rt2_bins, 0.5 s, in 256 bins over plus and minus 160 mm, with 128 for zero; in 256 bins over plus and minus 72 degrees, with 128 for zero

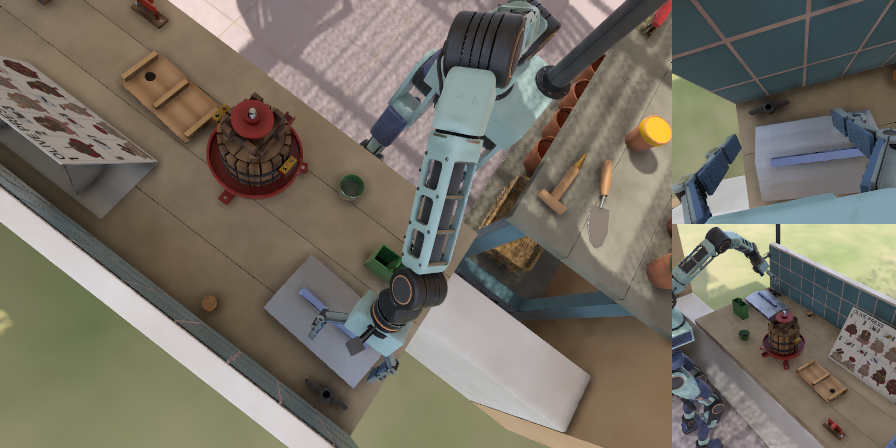R 729 180 168, 49 6 -87, 12 -99 -1, 134. Base. Camera 793 37 1019, -29 -6 -96, -66 73 16

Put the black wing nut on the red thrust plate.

0 161 159 66 128 128 128 8 128 128 128
